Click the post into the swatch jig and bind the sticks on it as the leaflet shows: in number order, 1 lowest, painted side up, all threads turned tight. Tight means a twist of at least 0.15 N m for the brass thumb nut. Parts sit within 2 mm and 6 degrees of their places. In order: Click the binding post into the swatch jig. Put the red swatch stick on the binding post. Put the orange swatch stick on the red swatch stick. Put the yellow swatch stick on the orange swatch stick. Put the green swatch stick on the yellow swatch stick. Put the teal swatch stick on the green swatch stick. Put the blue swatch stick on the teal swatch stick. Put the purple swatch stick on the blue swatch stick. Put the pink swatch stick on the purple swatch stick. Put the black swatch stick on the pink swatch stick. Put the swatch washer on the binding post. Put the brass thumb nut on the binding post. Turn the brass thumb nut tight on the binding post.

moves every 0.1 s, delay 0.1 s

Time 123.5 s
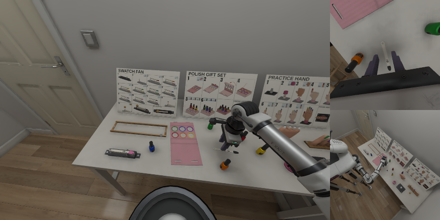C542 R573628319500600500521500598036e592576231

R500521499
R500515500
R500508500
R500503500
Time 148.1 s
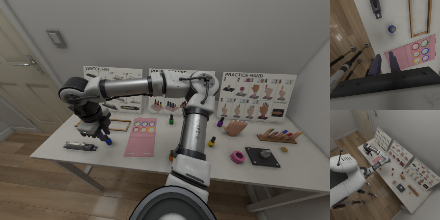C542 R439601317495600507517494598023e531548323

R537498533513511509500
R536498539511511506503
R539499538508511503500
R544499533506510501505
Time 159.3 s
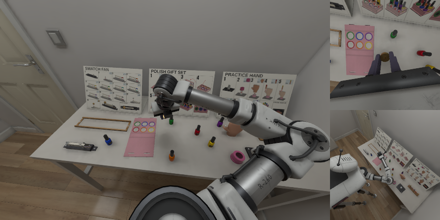C542 R499600344499593536597492525024e580561286

R445499489500495505500e471494535
R445500487499495505500e468493534
R445500484499495505500
R446500480499495505500
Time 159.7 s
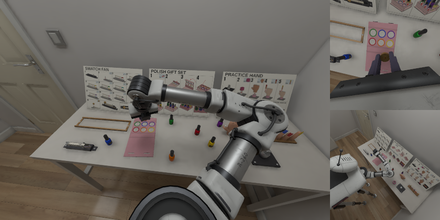C542 R474599341490593535595499531024e567558303

R448500477498495504500
R448500476498495504500
R448500479499495505500
R447499482499495505500
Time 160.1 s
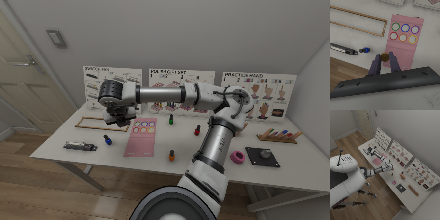C542 R450599331482593532592505538024e550554315

R446499488499495504500e453499522
R444500494500495504500
R443500498499495503500
R444499499499495502500
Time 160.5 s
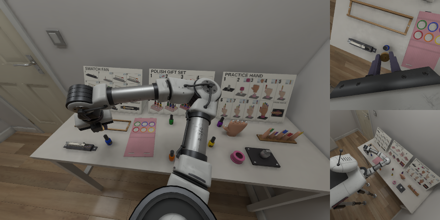C542 R426600326474592529589511544024e530553325

R444499500498495500500
R445500500496495498500
R446502500493496493500
R447503500490496489500
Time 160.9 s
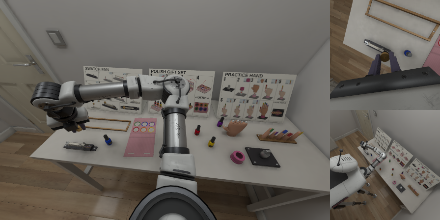C542 R402599326473593523585512550024e506552329

R450504499489496486500
R455506498489496484500
R467508498491497487500
R479509499494498491500
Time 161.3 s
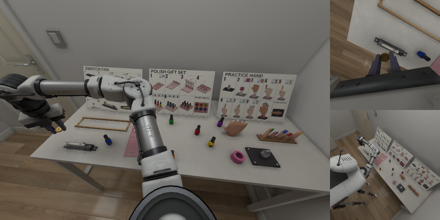C542 R380601326492599506584504554024e474554325

R491506501
R498503500499500499500
hold
hold
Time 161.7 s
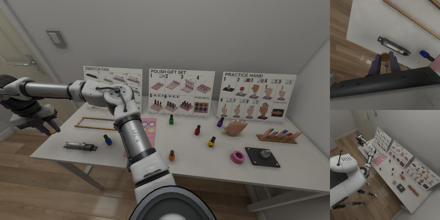C542 R374604325500600500583500555024e463557321

hold
R500508501
R499517502
R499525502
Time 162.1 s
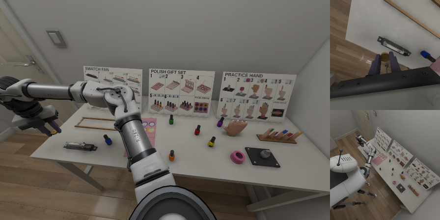C542 R374607326500600500583500555024e463557321

R499528502
R499528502
R499525502
R499518501
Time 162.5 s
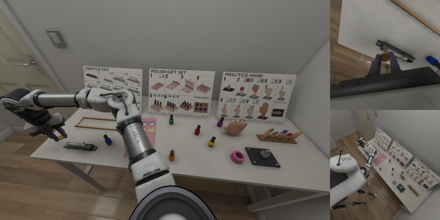C542 R374619327500600500583500555024e463563322

R500512500
R500506500
hold
hold
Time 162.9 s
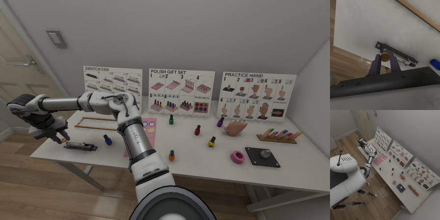C542 R374623327500600500583500555024e463566323

R500500500
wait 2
R501502500e500505501
R501504499
R501506499
R500505500
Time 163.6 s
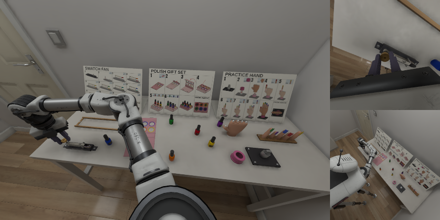C542 R374624326500600500583500555024e464567323

R500504500
R500503500
hold
hold
